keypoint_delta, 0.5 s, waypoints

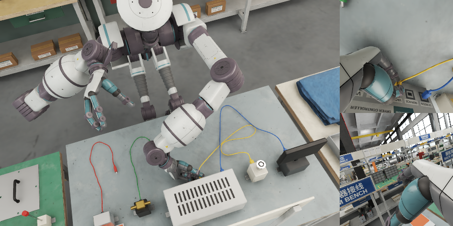R -233 729 477, 60 50 -63, -51 -37 -77, 119, tips 21 -14 152, 30 130 154, 6 130 155. L 42 1174 406, 93 19 -31, 22 -97 5, 0, tips 28 -44 152, 28 -72 154, 9 -56 78. Camera 1214, -6 84 54, 100 8 0

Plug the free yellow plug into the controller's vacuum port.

R500500501 L508504482499498499499498499t497469487i501529486m500500500
